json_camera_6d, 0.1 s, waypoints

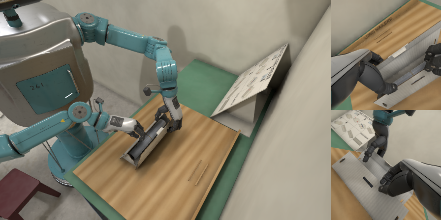R -102 97 707, 38 57 73, 91 -8 -40, 4, tips 15 37 125, 21 56 125, 4 57 125. L -7 55 749, -43 57 70, -76 -65 7, 50, tips 15 -14 124, 21 -79 125, 4 -80 125. Camera 673, 4 -68 -73
{"right": {"position": [-0.102, 0.097, 0.707], "rotation": [0.170, -0.821, 0.546, 0.911, -0.080, -0.405], "gripper": 0.004, "thumb": [0.015, 0.037, 0.125], "index": [0.021, 0.056, 0.125], "middle": [0.004, 0.057, 0.125]}, "left": {"position": [-0.007, 0.055, 0.749], "rotation": [-0.490, 0.503, -0.712, -0.760, -0.647, 0.066], "gripper": 0.050, "thumb": [0.015, -0.014, 0.124], "index": [0.021, -0.079, 0.125], "middle": [0.004, -0.080, 0.125]}}

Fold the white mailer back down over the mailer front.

{"right": {"position": [-0.103, 0.102, 0.713], "rotation": [0.177, -0.818, 0.548, 0.916, -0.067, -0.395], "gripper": 0.004, "thumb": [0.015, 0.038, 0.124], "index": [0.020, 0.057, 0.126], "middle": [0.004, 0.056, 0.125]}, "left": {"position": [-0.015, 0.057, 0.759], "rotation": [-0.514, 0.483, -0.709, -0.809, -0.548, 0.213], "gripper": 0.050, "thumb": [0.016, -0.014, 0.125], "index": [0.021, -0.078, 0.125], "middle": [0.003, -0.079, 0.126]}}
